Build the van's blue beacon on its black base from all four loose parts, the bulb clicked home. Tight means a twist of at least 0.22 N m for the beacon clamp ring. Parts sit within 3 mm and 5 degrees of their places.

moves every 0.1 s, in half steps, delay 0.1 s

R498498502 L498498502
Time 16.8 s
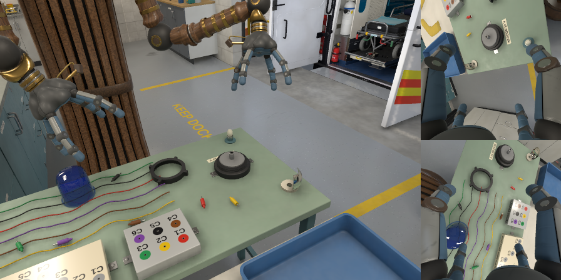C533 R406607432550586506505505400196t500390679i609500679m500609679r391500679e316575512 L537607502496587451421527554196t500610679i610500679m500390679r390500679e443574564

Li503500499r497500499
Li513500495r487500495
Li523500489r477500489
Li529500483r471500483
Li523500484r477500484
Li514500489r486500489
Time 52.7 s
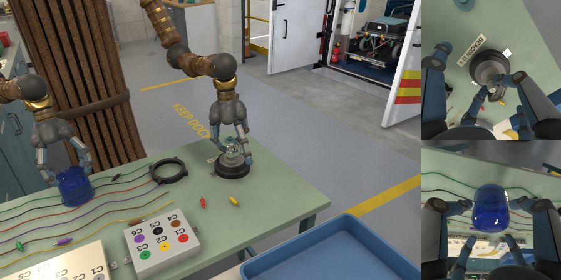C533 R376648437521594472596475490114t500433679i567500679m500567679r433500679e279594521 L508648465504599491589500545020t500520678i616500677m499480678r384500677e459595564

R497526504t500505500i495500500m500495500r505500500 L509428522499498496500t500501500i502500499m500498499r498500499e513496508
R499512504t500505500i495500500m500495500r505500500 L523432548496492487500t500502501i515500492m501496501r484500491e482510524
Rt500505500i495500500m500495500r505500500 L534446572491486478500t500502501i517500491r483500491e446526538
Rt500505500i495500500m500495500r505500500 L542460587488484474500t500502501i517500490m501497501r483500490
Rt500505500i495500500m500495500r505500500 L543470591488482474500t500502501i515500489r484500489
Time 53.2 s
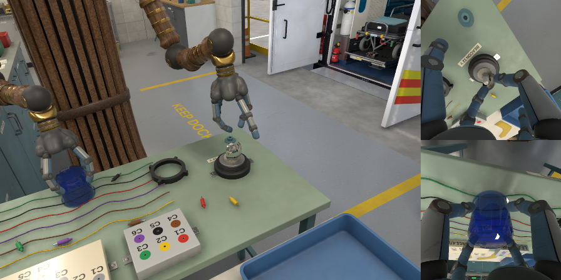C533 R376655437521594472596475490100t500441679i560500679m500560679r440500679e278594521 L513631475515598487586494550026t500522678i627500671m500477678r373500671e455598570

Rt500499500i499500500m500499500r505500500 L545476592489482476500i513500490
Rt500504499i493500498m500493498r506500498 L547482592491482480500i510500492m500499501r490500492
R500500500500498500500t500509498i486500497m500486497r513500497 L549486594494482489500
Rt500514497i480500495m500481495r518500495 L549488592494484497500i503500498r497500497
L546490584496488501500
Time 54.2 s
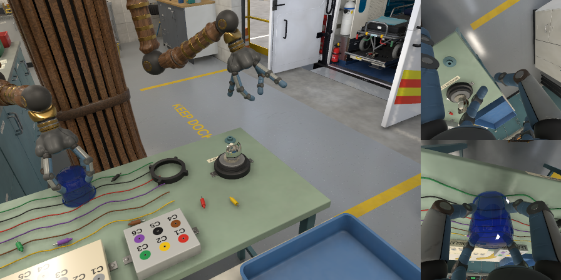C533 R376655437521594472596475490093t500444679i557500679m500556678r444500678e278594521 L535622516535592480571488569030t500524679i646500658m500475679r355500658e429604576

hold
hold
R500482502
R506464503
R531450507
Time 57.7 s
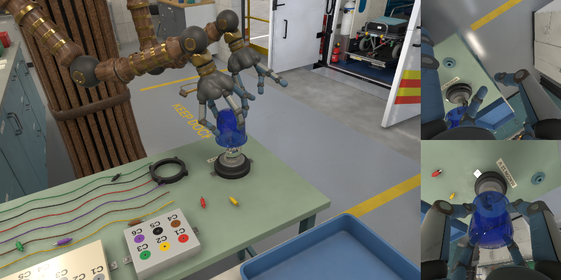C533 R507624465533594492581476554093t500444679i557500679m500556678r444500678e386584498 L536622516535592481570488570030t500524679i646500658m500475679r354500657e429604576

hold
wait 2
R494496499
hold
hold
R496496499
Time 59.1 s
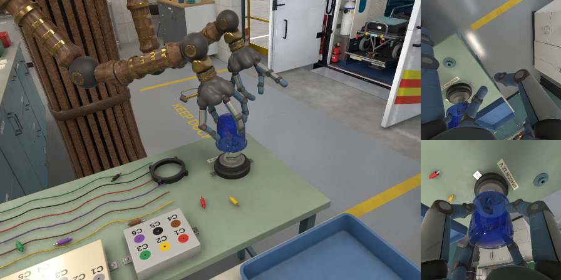C533 R507630464533594492581476554093t500444678i557500679m500556678r444500678e385585497 L536622516535592481570488570030t500524679i646500658m500475679r354500657e429604576

R496560501
R496546501
R496530499
R496516499
R496508501
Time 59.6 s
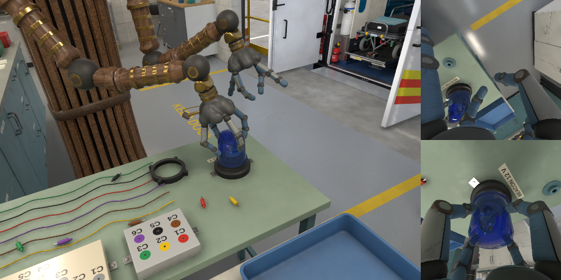C533 R507645464533594492581476554093t500444678i557500679m500556678r444500678e383586497 L536622516535592481570488570030t500524679i646500658m500475679r354500657e429604576

R498502502
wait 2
R496502499t500509498i486499497m501487497r513500497
Rt500503499i495499499m500495499r505500499
Rt500499500i501500500m500501500r499500500
Rt500499500i501500500m500501500r499500500
Rt500498500i502500500m500502500r498500500
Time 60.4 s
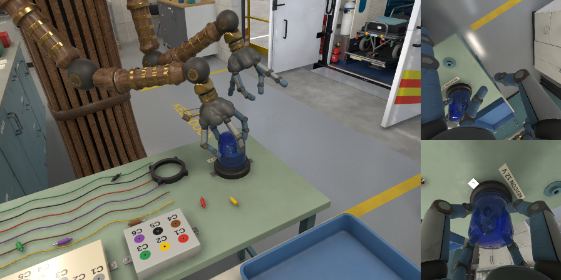C533 R507646464533594492581476554096t500443678i558500679m500558678r442500679e383586497 L536622517535592481570488570030t500524679i646500658m500475679r354500657e429604576

hold
R496498501t500497500i503500500m500502500r498500500e507496507
R498482502t500492500i508500500m500508500r492500500
R498462502t500487500i513500500m500513500r487500500
R498442500t500483500i517500500m500517500r483500500
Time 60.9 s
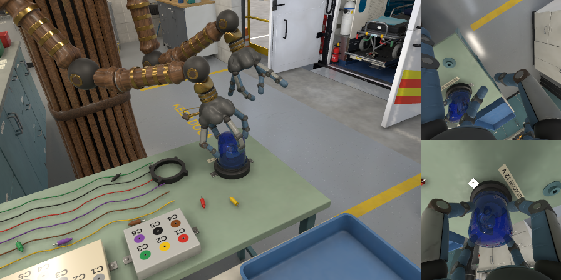C533 R507644465533594492581476554107t500437678i563500679m500563679r437500679e383586498 L536622516535592481570488570030t500524679i646500658m500475679r354500657e429603576

R494432499t500484500i516500500m500516500r483500500
R482442499498496500500m500511500
R464458499496490501500r494500500
R437476499491474503500
R415488497485458504500
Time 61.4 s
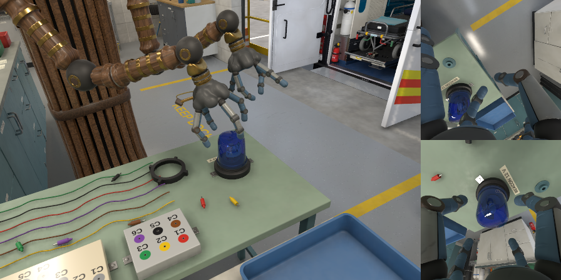C533 R502630464534594491577477559143t500419678i581500679m500581679r419500679e381587498 L536622517535592481570488570030t500524679i646500658m500475679r354500657e429603576

R408500496481448505500
R411506497481442507500
R415512497482438513500
R417516498483436518500
R419520498487436522500
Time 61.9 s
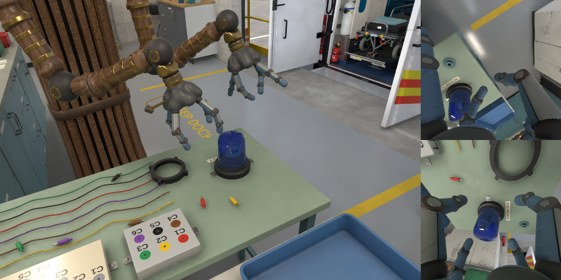C533 R478631463531595492537495593143t500419678i581500679m500581679r419500679e363596498 L535622516535592481570488570030t500524679i646500658m500475679r354500657e429603576

R420526496490438527500
R422532496492436527500
R424540497494436527500
R432550498498440526500
R440558497502446525500
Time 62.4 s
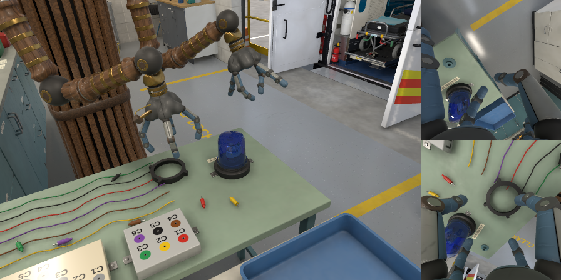C533 R457640462511599497476505597143t500419678i581500679m500581679r419500679e355599496 L536622516535592481570488570030t500524679i646500658m500475679r354500657e429603576

R460558498501464518500
R478550499500482510500
R490534500
R496518501
R496510501500500500500
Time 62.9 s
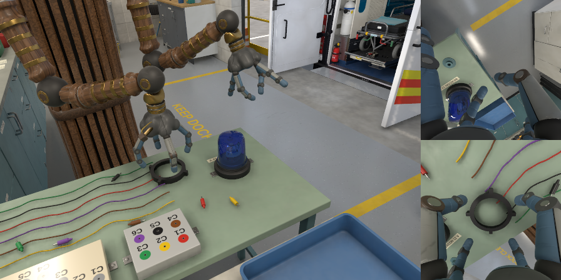C533 R450653462500600500453500589143t500419678i581500679m500581679r419500679e352599496 L536622516535592481570488570030t500524679i646500658m500475679r354500657e429603576

R496506499
hold
hold
hold
R498512500
R498528500t500505500i497500500m500497500r503500500
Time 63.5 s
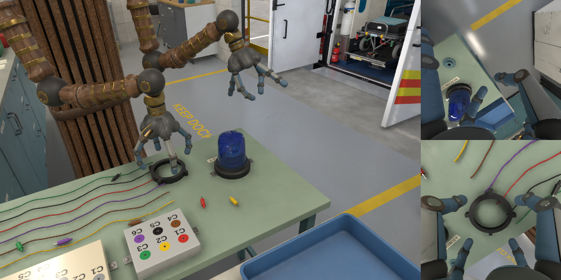C533 R449654462500600500453500588143t500419678i581500679m500581679r419500679e352599496 L536622516535592481570488570030t500524679i646500658m500475679r354500657e429603576

R498542500t500507500i495500500m500495500r505500500
R498546500i495500500m500495500r505500500
R496536501t500502500i495500500m500495500r505500500
R496522501t500502500i495500500m500495500r505500500
R498510500t500504500i495500500m500495500r505500500
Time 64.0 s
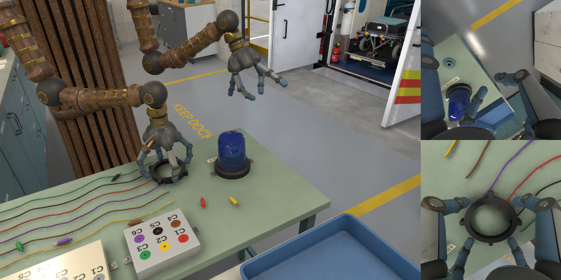C533 R450665462499600500453500588132t500425678i576500679m500576679r423500679e351600496 L536622516535592481570488570030t500524679i646500658m500475679r354500657e429603576

Ri495500500m500495500r505500500
Rt500505500i495500500m500495500r505500500
Rt500505500i495500500m500499500r501500500
Ri494500500m500494500r506500500
Rt500512499i482500498m500481498r519500498
Rt500520497i470499495m500469495r531500495
Rt500522496i468499493m500467493r533500493
hold
Ri469500493
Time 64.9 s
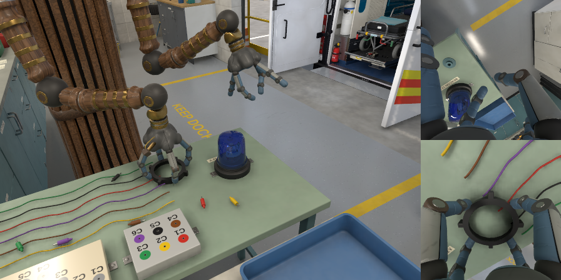C533 R450666462500600500453500588120t500431679i569500679m500570679r430500679e351600496 L536622516535592481570488570030t500524679i646500658m500475679r354500657e429603576

R496496501m500468494
R498480502
R500460500
R508432499500496500500e520494499
R516412500500492500500
R532404505500488500500
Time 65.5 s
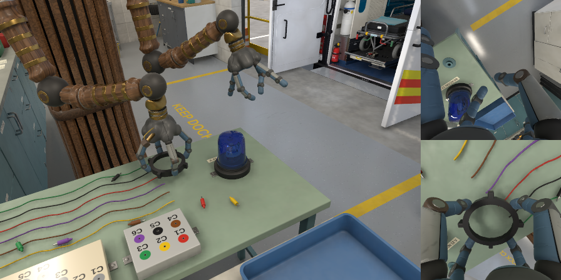C533 R450658462500600500452500588120t500431679i569500679m500570679r430500679e352599496 L536622516535592481570488570030t500524679i646500658m500475679r354500657e429603576

R546404503500484502500
R560410503500480502500
R568418502502480500500
R576426503502480500500
R582434504500480500500
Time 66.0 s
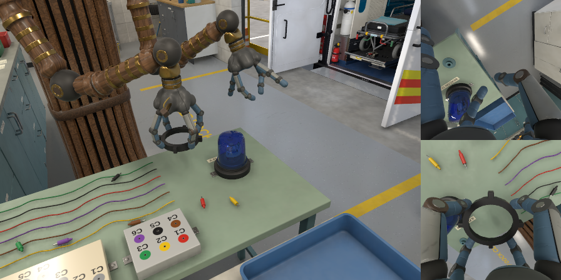C533 R467631462500600500438500578120t500431679i569500679m500570679r430500679e369593491 L536622516535592481570488570030t500524679i646500658m500475679r354500657e429603576

R588442505500480500500
R592452504500480498500e589438485
R599464503500482498500
R598480505500482498500
R589506503499486496500
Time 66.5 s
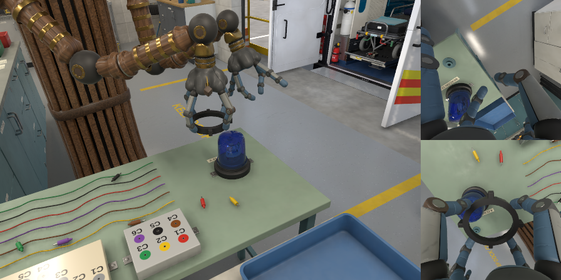C533 R493619464498600500424499565120t500431679i569500679m500570679r430500679e393576486 L536622517535592481570488570030t500524679i646500658m500475679r354500657e429604576

R574528503499490496500
R544536503
R516534502501498496500
R500528500
R496516499
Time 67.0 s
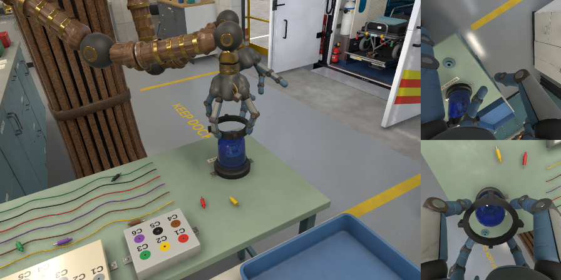C533 R508626464499600500420499560120t500431679i569500679m500570679r430500679e406563484 L536622516535592481570488570030t500524679i646500658m500475679r354500657e429604575

hold
hold
hold
R496516501
R496538501
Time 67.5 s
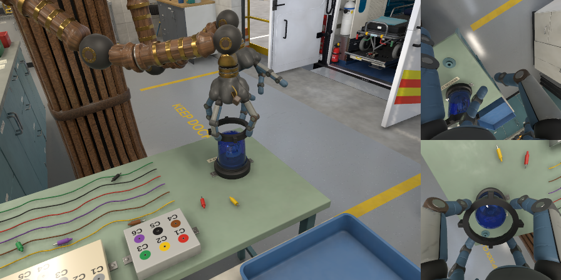C533 R508628464500600500420500560120t500431679i569500679m500570679r430500679e405564485 L536622517535592481570488570030t500524679i646500658m500475679r354500657e429604576

R496562499
R498576500i469501494m499469494
R496586501
R496584501498500498500
R496566499
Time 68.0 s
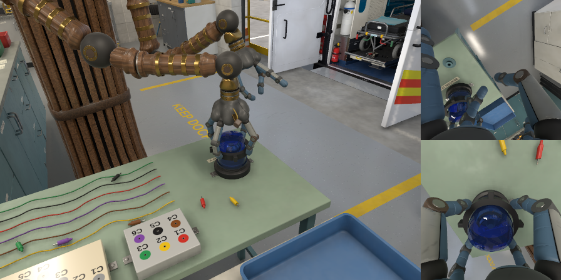C533 R508649464499600500420499560120t500431678i569500679m500570679r430500679e406563485 L536622516535592481570488570030t500524679i646500658m500475679r354500657e429604576

R498544500
R496526501
R496514501
R496504501
hold
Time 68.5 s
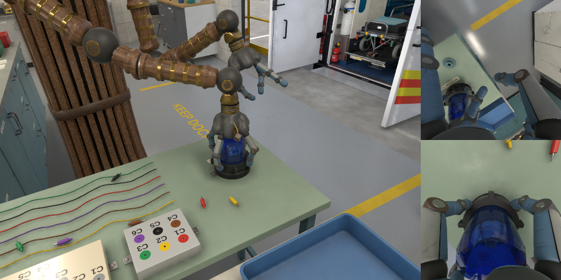C533 R508658464500600500420500560120t500431678i569501679m500570679r430500679e409560485 L536622517535592481570488570030t500524679i646500658m500475679r354500657e429603575

hold
hold
R496502501500526500500t500517498i474500496m499474496r526501496
R496502501500554500500t500514498i478500497m499477497r522501497
R496502501500576500500t500512499i481500498m499480498r519501498
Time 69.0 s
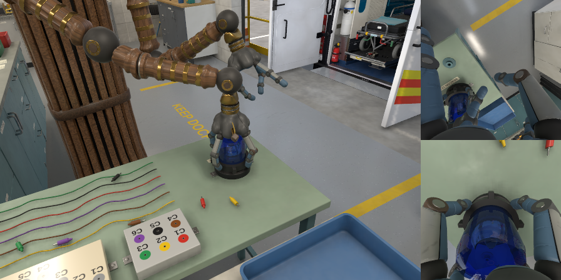C533 R508658464500600500429500570120t500431678i569501679m500571679r430500679e409559485 L536622517535592481570488570030t500524679i646500658m500475679r354500657e429603576

R496502501500590500500t500511499i483500498m499482498r517501498
R496502501500594500500t500510499i484501498m499483498r516500498
R496502501500594500500t500509499i485501498m498484498r515500498
R496502501500596500500i486501498m498485498r513500498
R496502501500596500500t500508500m498486499r513500499
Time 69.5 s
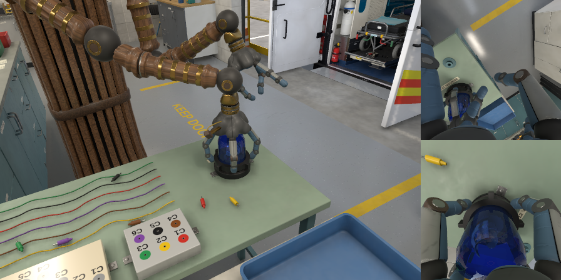C533 R508658464500600500506500600121t500431678i570501679m500571679r430500679e410559487 L536622517535592481570488570030t500524679i646500658m500475679r354500657e429603576

R496502501500594500500t500508499i486501499
R496502501500594500500i487501499r512500499
R496502499500596500500
R496502499500596500500
R496502501500594500500
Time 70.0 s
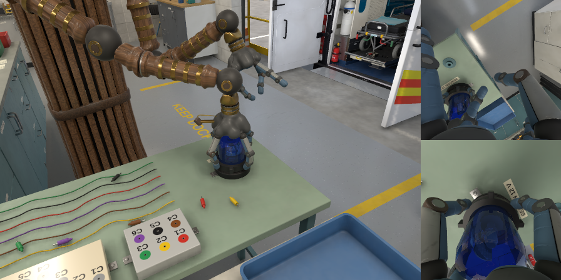C533 R508659464500600500582500557122t500430678i571500679m501571679r430500679e410559488 L536622517535592481570488570030t500524679i646500658m500475679r354500657e429603576

R496502499500594500500
R496502499500596500500
R496502499500596500500e513484508
R496502499500594500500i487502499m498488499
R496502499500594500500
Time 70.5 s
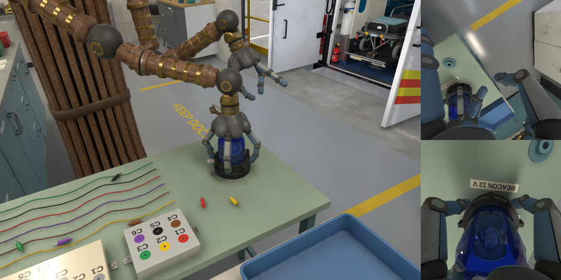C533 R508659464500600501595500470122t500429678i570500679m500570679r429499679e411558491 L536622517535592481570488570030t500524679i646500658m500475679r354500657e429603576

R496502499500596500500
R496502499500596500500
R494502499500594500500
R494502499500594500500
R494502499500596500500
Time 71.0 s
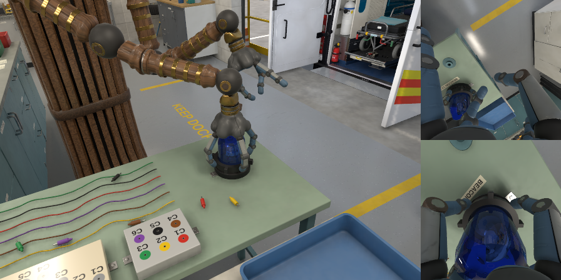C533 R508659464500600501544500410122t500429678i570500679m499570679r429499678e412558493 L536622517535592481570488570030t500524679i646500658m500475679r354500657e429603576

R494502499500596500500
R494502499500594500500
R494502499500594500500r513502499
R494502499500596500500
R494502499500596500500i488501499
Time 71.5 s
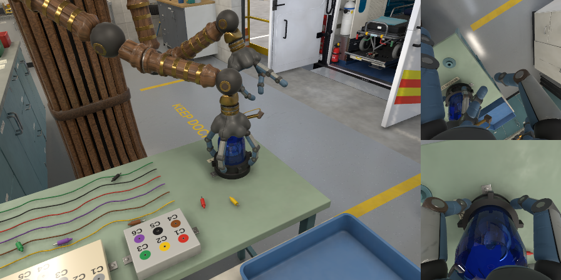C533 R508659464500600500448500415122t500429678i570500679m499570679r429499679e412558494 L536622517535592481570488570030t500524679i646500658m500475679r354500657e429603576

R494502501500586500500m500488499
R494502501500572500500t500508499i489501499m500489499r512502499
R494502501500552500500t500504500i495500500m500495500r506501500
R496502501500530500500t500499500i500500501m499500500r500499500
R494494501500502500500i501500500m500501500r499500500
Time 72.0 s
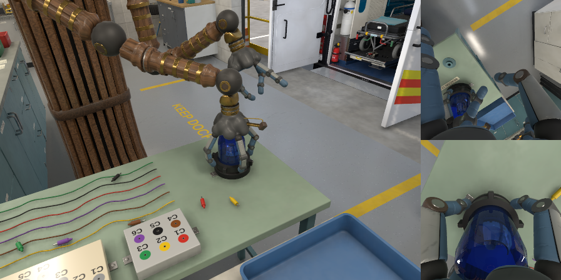C533 R508659464500600500406500465122t500429678i570500679m499571679r428500679e413557496 L536622516535592481570488570030t500524679i646500658m500475679r354500657e429603575

R494480499500476500500t500498500i502500500m500501500r498499500
R496470501500448500500t500498500m500502500r498500500
R496468501500422500500i501500500
R494480501500408500500i502500500
R494490499502406500500m501501500r500501500
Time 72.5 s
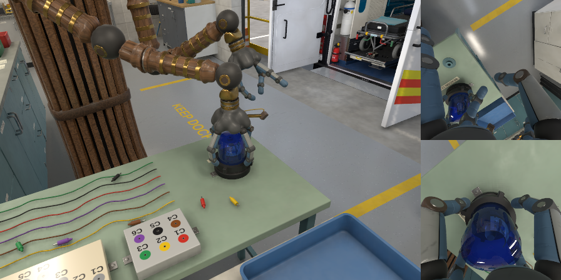C533 R508654464500600500431500427128t500426678i572500679m499573679r426499679e411560497 L536622517535592481570488570030t500524679i646500658m500475679r354500657e429603575

R496496499502406500500m501500500
R496498499500406500500
R496498501500406500500
R496498501500406500500
R496498501500406500500
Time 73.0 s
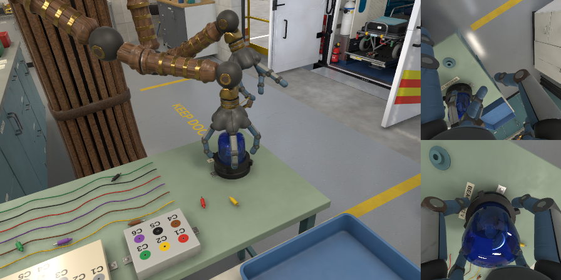C533 R508654464500600500516500401128t500426678i574500679m500574679r426500679e410561495 L536622516535592481570488570030t500524679i646500658m500475679r354500657e429603575

R496498499500406500500
R496498499502406500500
R496498499502406500500e505488491
R496498501500406500500
R495498503500406500500
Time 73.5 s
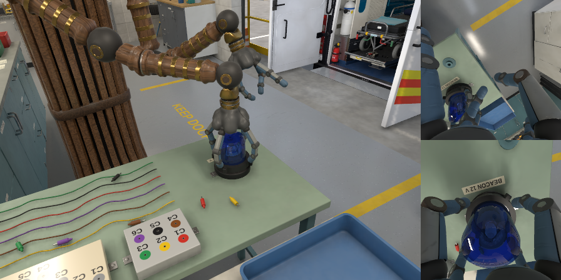C533 R508654464500600500588500452128t500426678i574500679m500574679r426500679e409561492 L536622516535592481570488570030t500524679i646500658m500475679r354500657e429603575

R496496501500406500500
R494502499500414500500
R496520499500434500500
R496532501500456500500t500504500i496500500m500496500r504500500
R496522501500480498500t500505500i495500500m500495500r505500500
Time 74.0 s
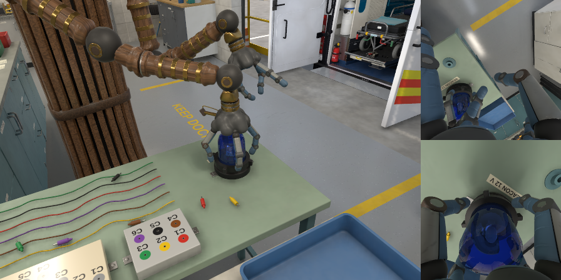C533 R508657464499600500596501527128t500426678i574500679m500574679r426500679e410560490 L536622516535592481570488570030t500524679i646500658m500475679r354500657e429603576

R496510499500496498500t500505500m500495500r505500500
Rt500500501i500499500m500501500r501500500
Rt500503500i495500500m500495500r504500500
Rt500507499i490500499m500490499r509500499
Rt500510499i485500499m500485499r513500499
R496500501500508500500
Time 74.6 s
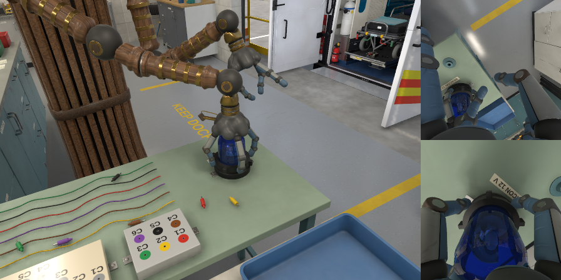C533 R508659464500600500595500532123t500429679i572500679m500571679r430500679e411558489 L536622517535592481570488570030t500524679i646500658m500475679r354500657e429603576

R496498501500532500500m500487499
R494500501500558500500
R494500501500578500500
R496500501500590500500
R496500501500596500500
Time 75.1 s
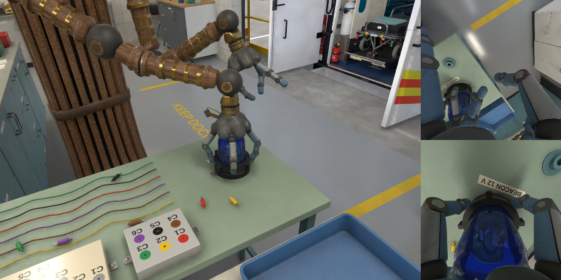C533 R508660464500600500600500493122t500429679i572500679m500570678r430499678e411558489 L536622517535592481570488570030t500524679i646500658m500475679r354500657e429603576

R496500501500598500500
R496500501500596500500
R496500501500596500500
R496500501500596500500
R496500501500596500500
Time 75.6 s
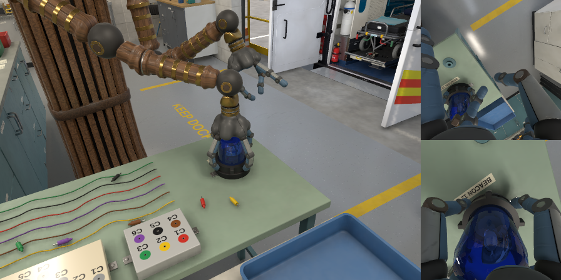C533 R508660464500600501555501417122t500429679i571500679m500570678r430499678e412557491 L536622517535592481570488570030t500524679i646500658m500475679r354500657e429603576

R496500501498596500500
R496500501500596500500
R496500499500596500500
R496500499500596500500
R496500499498596500500
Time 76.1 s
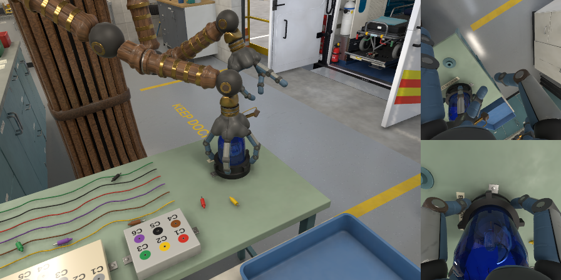C533 R508660464500600501476501403122t500429679i571500679m499570678r430499679e412557492 L536622517535592481570488570030t500524679i646500658m500475679r354500657e429603576

R496500499498596500500i488500499m502488499
R496500499500596500500
R496500499500594500500
R496500499498580500500
R496500499498562500500t500506499i491500499m502492499r509501499
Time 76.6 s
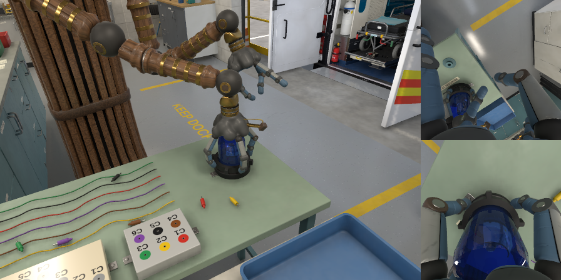C533 R508660464500600500405500468122t500429679i571500679m499570678r429499679e413557494 L536622517535592481570488570030t500524679i646500658m500475679r354500657e429603576

R496500499500540500500t500502500i497500500m500497500r503500500
R496496499t500499500i501500500m500501500r499500500
R496484499500488500500t500498500r498499500
R496472499500460500500t500497500i502499500m500501500r498499500e496502512
R496468499500432500500m500501500r499500500
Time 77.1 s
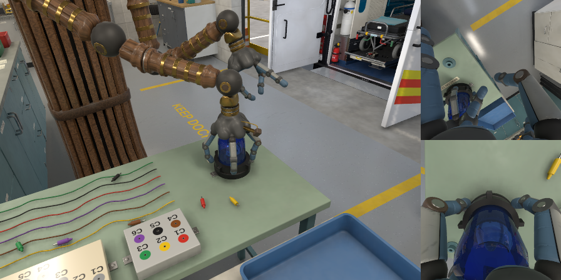C533 R508659464500600500400500494125t500428679i572501679m499572679r428499679e412558495 L536623516535592481570488570030t500524679i646500658m500475679r354500657e429604576

R494474501500414500500
R494484501500408500500i501500500m501501500
R496492501500406500500r500501500
R496496499500406500500
R496498499500404500500
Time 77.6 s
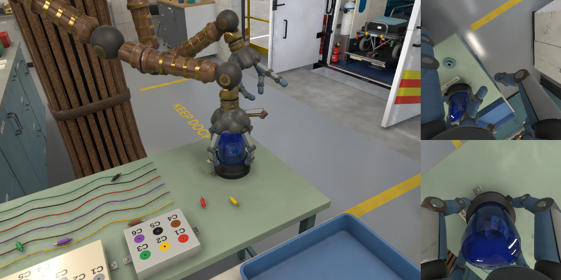C533 R508654464500600500434500425128t500426679i573500679m500573679r426499679e410561496 L536622517535592481570488570030t500524679i646500658m500475679r354500657e429604575

R496498499500404500500
R496498501500406500500
R496498501502406500500
R496498499502404500500
R496498499500404498500
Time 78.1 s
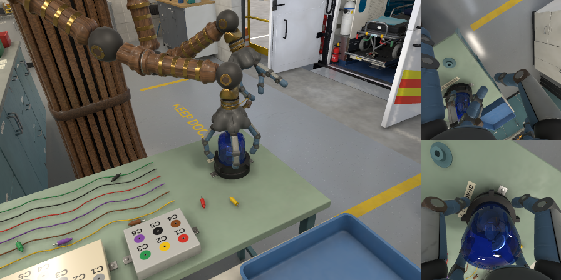C533 R508654464500600500520500402128t500426679i573500679m500573678r426500679e410561493 L536622517535592481570488570030t500524679i646500658m500475679r354500657e429604575

R496498501500404498500
R494498501500404500500
R496496499500406500500
R496498501502406500500
R496498501500404500500
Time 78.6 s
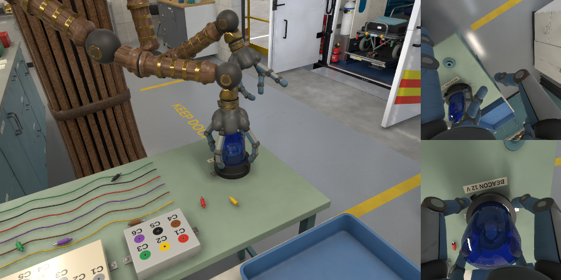C533 R508654464500600500591500458128t500426679i573500679m500573678r426500679e408562490 L536622517535592481570488570030t500524679i646500658m500475679r354500657e429604576

R496498499500404500500
R496498501500406500500
R498496502500406500500
R494498501500404500500
R496496499500404500500
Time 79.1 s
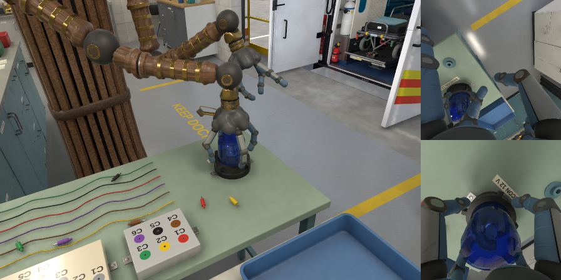C533 R508654464500600500588501547128t500426679i573500679m500573678r426500679e408561488 L536622516535592481570488570030t500524679i646500658m500475679r354500657e429604576

R496506501500414500500
R496522499500434500500
R496530501500458500500t500505500i495500500m500495500r505500500
R496520501
R496508501500498498500t500505500i499500500m500499500r505500500
